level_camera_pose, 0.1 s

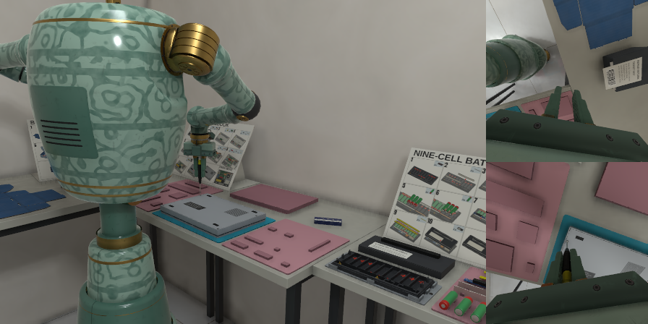R -158 390 1495, 0 100 0, 98 0 -22, 14. L -585 307 1503, 0 100 1, -25 -1 97, 22. Base. Camera 506, 0 22 97, 100 -1 0
R460598624500600500598500478014 L354577626500600501475499597022 B500500500

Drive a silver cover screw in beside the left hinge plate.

R460598624501600500574499432000
